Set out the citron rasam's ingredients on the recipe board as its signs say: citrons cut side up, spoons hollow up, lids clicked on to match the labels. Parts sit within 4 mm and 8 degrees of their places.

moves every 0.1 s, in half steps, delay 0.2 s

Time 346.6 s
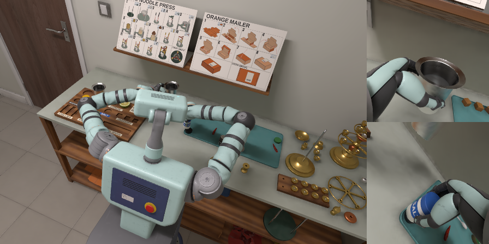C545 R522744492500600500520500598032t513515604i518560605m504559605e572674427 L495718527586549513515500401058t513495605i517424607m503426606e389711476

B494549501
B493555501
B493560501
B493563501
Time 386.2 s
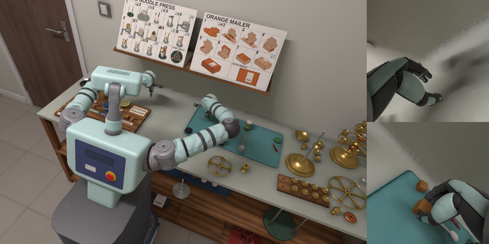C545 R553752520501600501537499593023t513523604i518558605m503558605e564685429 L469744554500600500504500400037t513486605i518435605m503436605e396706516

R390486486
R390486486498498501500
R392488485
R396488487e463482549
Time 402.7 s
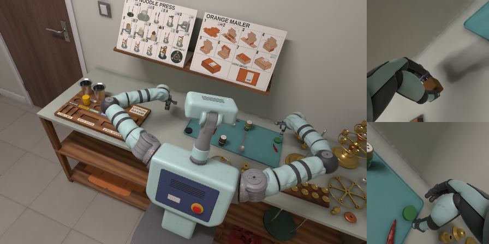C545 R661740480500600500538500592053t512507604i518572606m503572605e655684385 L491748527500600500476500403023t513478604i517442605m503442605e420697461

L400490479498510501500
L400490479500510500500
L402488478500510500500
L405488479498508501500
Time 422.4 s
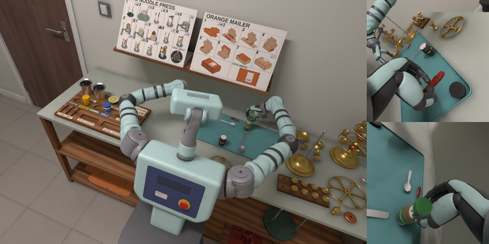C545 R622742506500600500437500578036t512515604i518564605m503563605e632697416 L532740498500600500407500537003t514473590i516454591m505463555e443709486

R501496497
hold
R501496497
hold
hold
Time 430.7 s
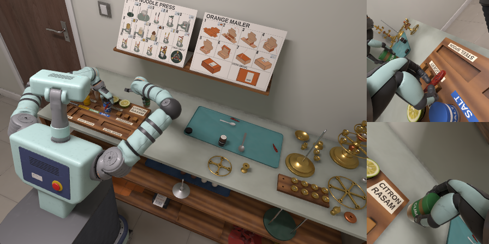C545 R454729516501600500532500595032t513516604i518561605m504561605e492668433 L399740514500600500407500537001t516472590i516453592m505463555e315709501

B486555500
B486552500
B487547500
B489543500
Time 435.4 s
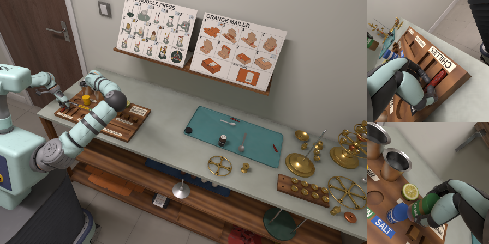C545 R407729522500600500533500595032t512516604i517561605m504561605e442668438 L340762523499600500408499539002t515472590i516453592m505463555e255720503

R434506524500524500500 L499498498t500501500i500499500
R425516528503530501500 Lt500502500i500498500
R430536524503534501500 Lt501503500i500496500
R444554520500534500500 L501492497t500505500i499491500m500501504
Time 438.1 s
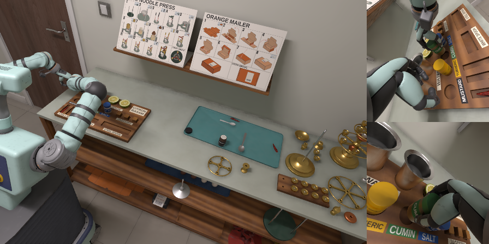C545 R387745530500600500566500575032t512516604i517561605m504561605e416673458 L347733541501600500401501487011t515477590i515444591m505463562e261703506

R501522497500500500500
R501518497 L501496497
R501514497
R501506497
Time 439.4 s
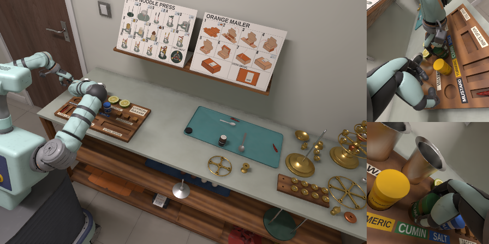C545 R387755530500600500566500575036t512514605i518562606m504562605e415678460 L347733541501600500401501487011t515477590i515444591m505463562e261704506

Rt500495500i500506500m500506500
Rt500491500i500511500m500510500
hold
hold
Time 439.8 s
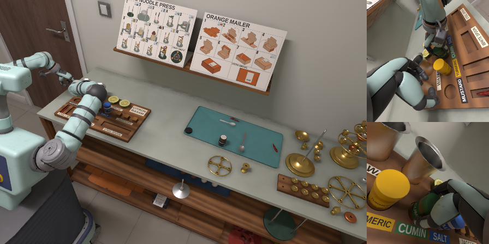C545 R387755530500600500566500575046t512510605i518568606m503568606e415678460 L347733541501600500401501487011t515477590i515444591m505463562e261704506

hold
hold
R501494497
R502482496e496494501
R502468496e497484495
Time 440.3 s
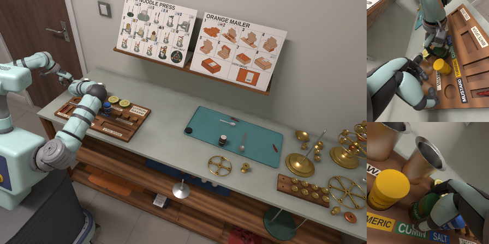C545 R387754530500600500566500575056t512504605i518574606m503573605e415678460 L347733541501600500401501487011t515477590i515444591m505463562e261704506

R502458496
R501452494
R501454494
R502454499
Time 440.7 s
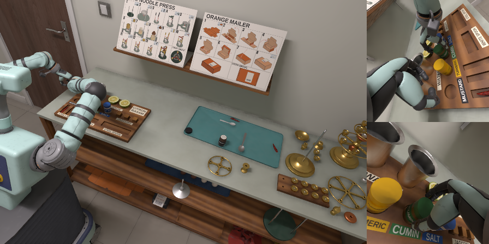C545 R387747530500600500566500575056t512504605i518574606m503573605e416672458 L347733541501600500401501487011t515477590i515444591m505463562e261703506

R502468499
R501484497t501502500i500499500m500497500
R501494497t501507500i500493500m500491500
Rt500511500i500489500m500488500
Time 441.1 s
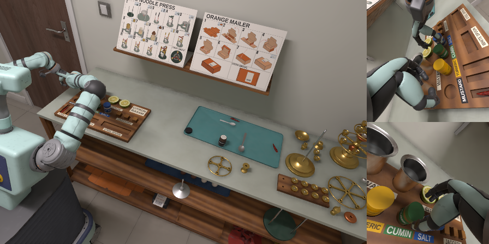C545 R387740530500600500566500575056t512505605i518574606m503573605e416669456 L347733541501600500401501487011t515477590i515444591m505463562e261703506

R501500497t500511500i500490500m500488500
R501500497t500510500i500489500m500489500
R502502496t500510500i500494500m500494500
R502502496t500503500i500493500m500495500
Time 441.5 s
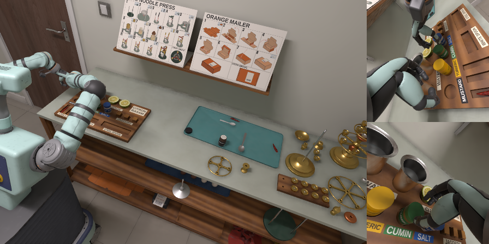C545 R387741530500600500566500575032t513516605i518562606m503559606e416670456 L347733541501600500401501487011t515477590i515444591m505463562e261703506

R501504497t500504500i500495500
R501506497t500502499i500496499m500498499
R501506497t500509498i500494498m500497499
R499506496t500502499i500498499m500500499
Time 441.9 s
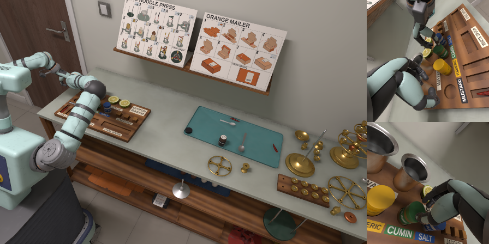C545 R387742530500600500566500575021t513521605i518555606m504554605e416670457 L347733541501600500401501487011t515477590i515444591m505463562e261703506

Rt500501500i500501500m500501500
R502500496
Ri500502501
hold
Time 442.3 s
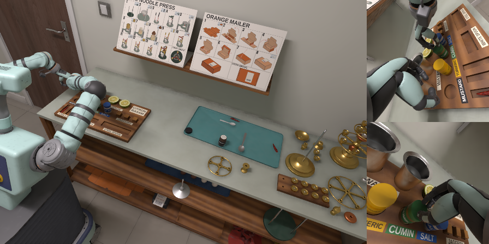C545 R387744530500600500566500575017t513524604i518554605m503554605e416671457 L347733541501600500401501487011t515477590i515444591m505463562e261703506

hold
R501502497
R501506497
R501510497
R501514497
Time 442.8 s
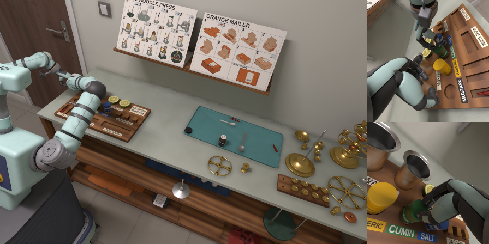C545 R387744530500600500566500575018t513524604i518555605m503555605e416672457 L347733541501600500401501487011t515477590i515444591m505463562e261703506

R501518497
R502522499
R502526499t500499501
Rm500500501
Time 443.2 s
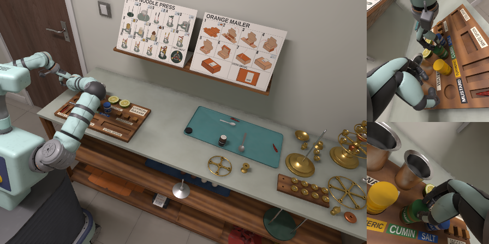C545 R387745530500600501566499575018t512524604i518555605m503555605e416672458 L347732541501600500401501487011t515477590i515444591m505463562e261703506

R502528499
Ri500499500
R502528499497500499500
hold
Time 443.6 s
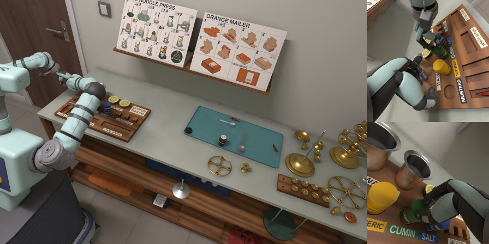C545 R387745530500600501566499575018t512524604i518555605m503554605e416673458 L347733541501600500401501487011t515477590i515444591m505463562e261704506

R503496501500500500500t501496501i500503500m500504501
R503478498498498501500t501495501
R504460492499492498500
R510460475501470497500t500499500m500501500
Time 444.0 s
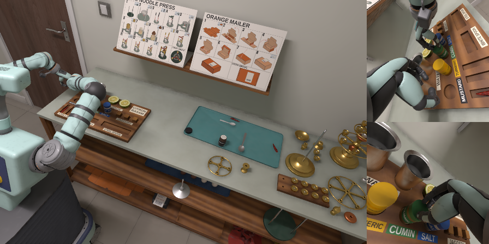C545 R388743530500600499565501576024t513521605i518557605m503557606e416672457 L348733542501600500401500487011t515477590i515444591m505463562e261704507

R519474464500450500500
R527488461498440501500
R529494467500436500500t500499499i500502500m500501499
R525496469500436500500t500493499i500507500m500507499
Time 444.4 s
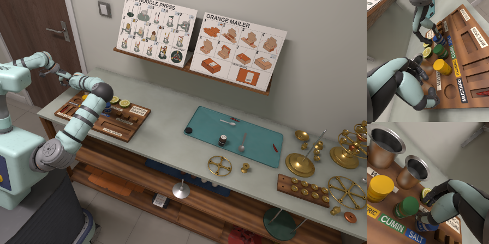C545 R391738524501600500538500593025t513520605i518558605m503558606e430670449 L347732541501600500401501487011t515477590i515444591m505463562e261703506

R522496469498436501500t500488500i500512500m500512500
R524494467498436501500t500487500i500512500m500513500
R524494467498436501500
R526496466498436501500i500504500
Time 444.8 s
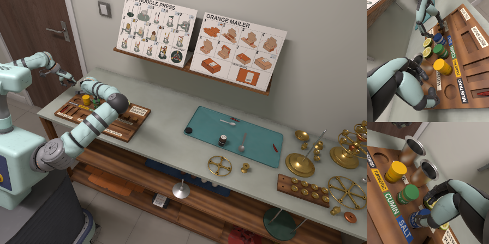C545 R396737518501600500489500599044t513511605i518568605m503568605e446675439 L347733541501600500401501487011t515477590i515444591m505463562e261703506

R524496467498440501500
R520496472500452500500e525526476
R516496477500464500500e515516486
R507498486498480501500
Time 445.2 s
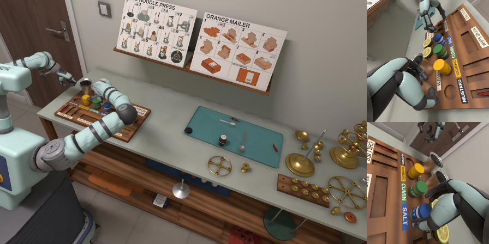C545 R401736511501600501448500586053t513507604i518572605m503572605e454681431 L348733541501600500401501487011t515477590i515444591m505463562e261703506

hold
hold
hold
hold
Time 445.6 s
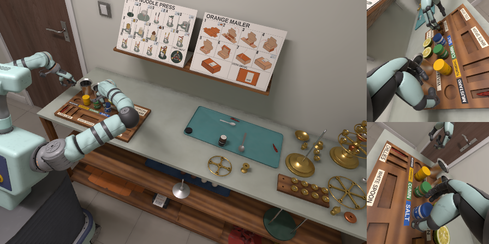C545 R402737510501600500441500581053t513506604i518572605m503572605e455682430 L348733541501600500401501487011t515477590i515444591m505463562e261703506

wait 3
B501498500
B502492500
R501500497 B504484500
B507475500
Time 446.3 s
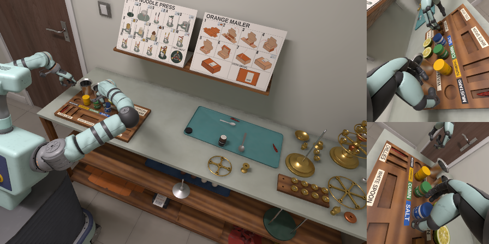C545 R404736510501600500441501581053t513506604i518572605m503572605e456682430 L349733541501600500401501487011t515477590i515444591m505463562e262703506

B509467500
B511460501
B513453501
R501496497 B514448500
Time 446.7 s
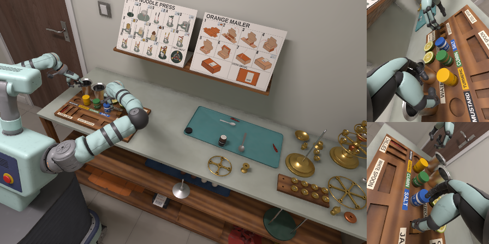C545 R418737508501600500441501581053t513506604i518572605m503572605e471682428 L363733539501600500401501487011t515477590i515444591m505463562e277703505

B515443500
B517439501
B518436501
B518434500
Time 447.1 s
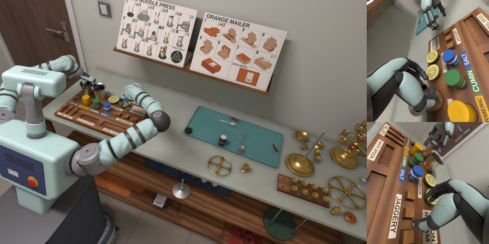C545 R443737505501600500441501581053t513506604i518572605m503572605e496682426 L388733537501600500401501487011t515477590i515444591m505463562e302703502

B518433500
B518434501
B518436501
B517439500
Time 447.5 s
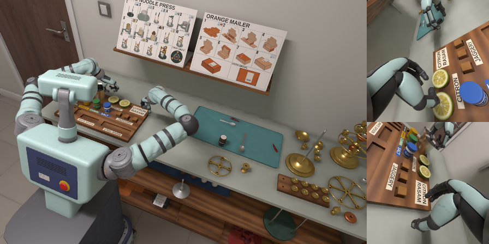C545 R473737502501600500441500580053t513506604i518572605m503572605e526682423 L418733534500600500401501487011t515477590i515444591m505463562e332703499

B515442500
B514447500
B513453501
B511459501
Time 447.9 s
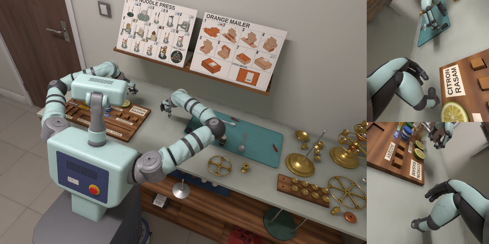C545 R500737500500600500440500580053t513506604i518572605m503572605e553682420 L445733531500600500401500487011t515477590i515444591m505463562e358703496

B509467500
B507475500
B505483500
B502492500
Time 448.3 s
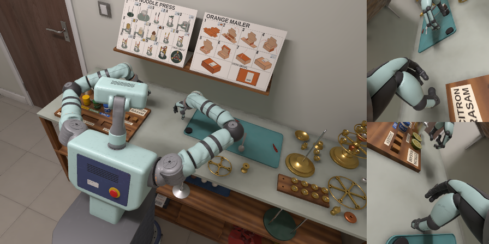C545 R516737498500600500440500580053t513506604i518572605m503572605e568682419 L461733529500600500401500486011t515477590i515444591m505463562e373703494

hold
hold
hold
hold
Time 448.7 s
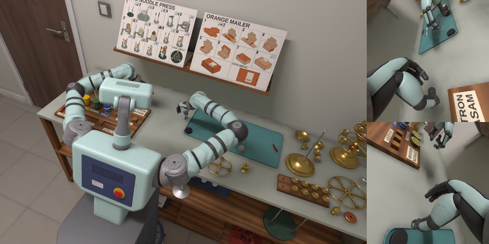C545 R517737498501600500440501580053t513506604i518572605m503572605e571682418 L462733529501600500401501486011t515477590i515444591m505463562e376703494

hold
hold
hold
R501498497500498500500
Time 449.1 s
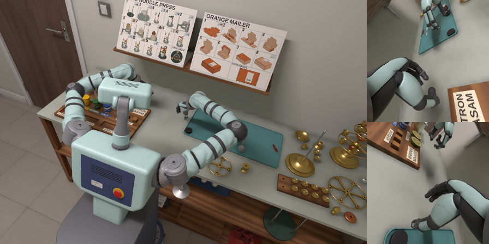C545 R517737498501600500440501580053t513506604i518572605m503572605e571682418 L462733529500600500401500486011t515477590i515444591m505463562e376703494

R507506496500492500500
R514516493500484500500
R522524490500474500500
R527528490500468500500
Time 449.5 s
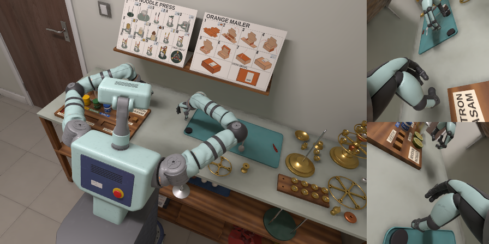C545 R520740497501600500433501575053t513506604i518572605m503572605e571685418 L462733529501600500401501486011t515477590i515444591m505463562e376703494

R526530488500464500500
R524530489500464500500
R524528489501464502500
R524528489501466502500
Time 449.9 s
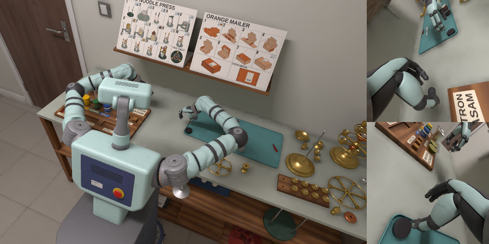C545 R525747495500600500416500554053t513506604i518572605m503572605e574693417 L462733529501600500401501486011t515477590i515444591m505463562e376703494

R522526490500472500500
R518520491499478498500
R508508495
R501500497500496500500
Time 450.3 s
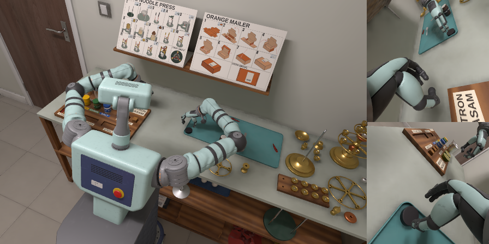C545 R530752494500600500407500538053t513506604i518572605m503572605e574699418 L462733529501600500401501486011t515477590i515444591m505463562e376703494

hold
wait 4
R500496500
hold
hold
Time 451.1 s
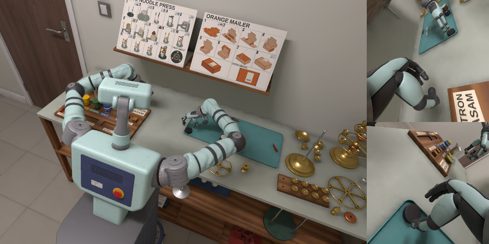C545 R530752494500600500407500536053t513506604i518572605m503572605e574700419 L462733529501600500401501486011t515477590i515444591m505463562e376703494

hold
R499512496
R498528494500502500500
R498536494e497514507
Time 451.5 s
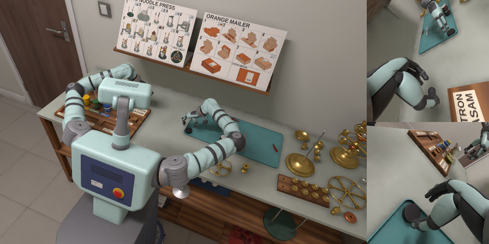C545 R530754494500600500407500536053t513506604i518572605m503572605e574700419 L462733529501600500401501486011t515477590i515444591m505463562e376703494

R498536497t500504500i500498500m500497500
R499526498502500499500t500506500i500496500m500495500
R499518498i500496500m500495500
R498508497t500505500i500495500m500495500
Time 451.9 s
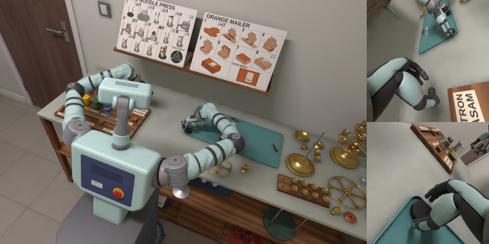C545 R530761494500600500407500537049t513509604i518570605m503570605e574703419 L462733529501600500401501486011t515477590i515444591m505463562e376703494

Rt500504500i500501500m500501500
Rt499504500i500501500m500501500
Rt500502500i500498500m500499500
R501498497t500505499i500493499m500496499
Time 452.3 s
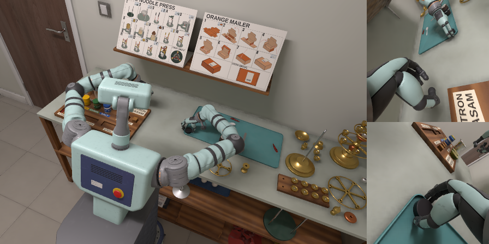C545 R530763493500600500407500537044t513513605i518570605m503570605e574704419 L462733529501600500401501486011t515477590i515444591m505463562e376703494

Rt501509499i500490499m500493499
Rt501511498i500489499
Rt501512498i500489499m500493499
Rt500512498
hold
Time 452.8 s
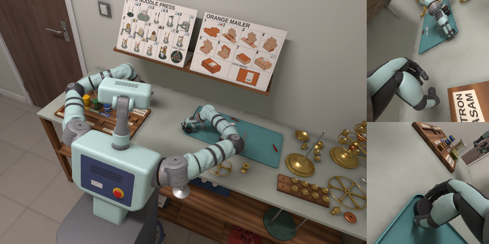C545 R529763493500600500407500537041t514514604i518568605m503568605e574704419 L462733529501600500401501486011t515477590i515444591m505463562e376703494

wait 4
Rt499512498
R503486498
R503466498
R504440495500512500500
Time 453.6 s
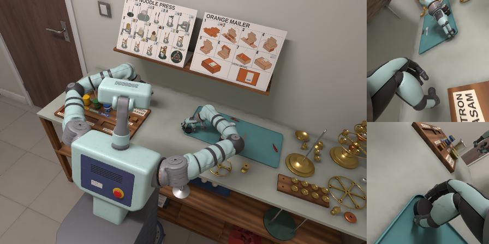C545 R530761494500600500407500537038t513515604i518565605m503566605e574704419 L462733529501600500401501486011t515477590i515444591m505463562e376703494

R509422492500532500500t501513498i499492499m501494500
R526418485500548500500
R547430476500554500500
R561452469500556500500m500494499
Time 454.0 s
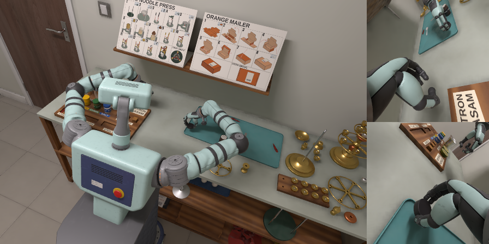C545 R533748492501600500417500556036t513516604i518564605m503565605e577694412 L462733529501600500401501486011t515477590i515444591m505463562e376703494

R571474466500558500500e517468431
R573486466499558503500e514474434
R572494464498558501500e508480442
R572496464500558500500e505486446
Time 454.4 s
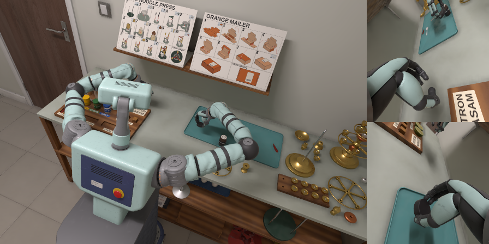C545 R548741485500600500449500586036t513516604i518564605m503565606e581687396 L462733529501600500401501486011t515477590i515444591m505463562e376703494

R574498463500558500500e503490450
R577498464500556500500
R578498463500554500500
R571498466499548498500
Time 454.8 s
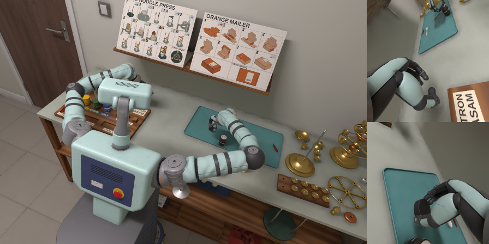C545 R567741477499600500496500600036t513516604i518564605m503565606e582684383 L462733529501600500401501486011t515477590i515444591m505463562e376704494

R555500474499536498500
R534502482500522500500
R513500491500510500500
hold
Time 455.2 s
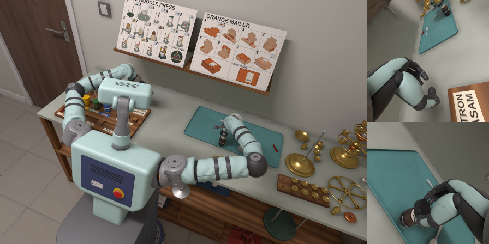C545 R578742472499600500519500598036t513516604i518564605m503565606e581683376 L462733529501600500401501486011t515477590i515444591m505463562e376704494

hold
hold
R499496498
R496504498
R493516497501500497500
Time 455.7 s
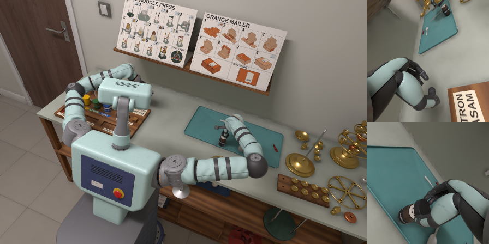C545 R578742472499600500520500598036t513516604i518564605m503565606e581683376 L462733529501600500401501486011t515477590i515444591m505463562e376704494

R493522497
R495522496
R498518497
R499514498t502514497i500490498m500495498
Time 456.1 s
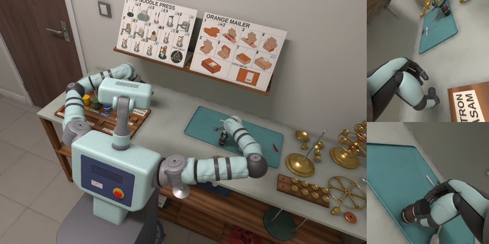C545 R577747471501600500520500598035t513516604i518565605m503564605e582684377 L462733529501600500401501486011t515477590i515444591m505463562e376704494

R499512498
hold
hold
hold
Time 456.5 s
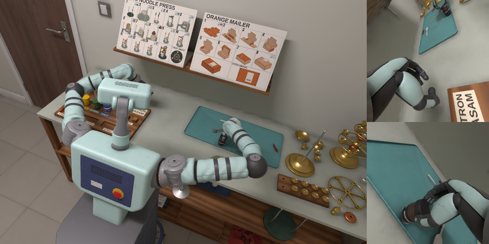C545 R577748472501600501520499598035t513516604i518564605m503563604e582685377 L462732529501600500401501486011t515477590i515444591m505463562e376704494

hold
R499502498
R499496498501500497500
R496496498502500492500
R493494497504500488500
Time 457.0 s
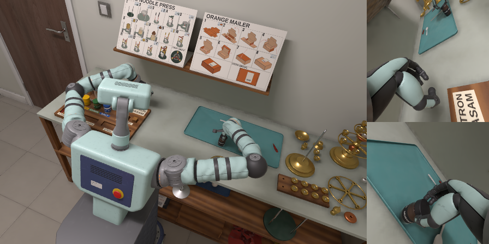C545 R577747472502600501519499598035t513516604i518564605m503563604e582685377 L462733529501600500401501486011t515477590i515444591m505463562e376704494

R492492496506500484500
R492492496506500484500
R493494497506500487500
R496496498503500491500
